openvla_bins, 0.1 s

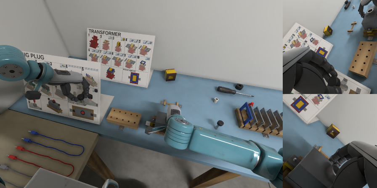R 126 118 578, 6 52 85, 26 -83 49, 56, tips 15 9 125, 21 79 125, 4 80 125. L -236 8 502, 0 67 74, -70 53 -48, 18, tips 15 -29 124, 24 -62 125, 6 -61 125. Base. Head 15 48. Camera 577, 0 -67 -74

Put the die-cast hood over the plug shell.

128 128 128 129 128 129 109 128 128 128 128 128 128 128 128 128 128 128 128 128 128 128 8 128 128 128 128 128 128 128 128 128 128 128 128 128 128
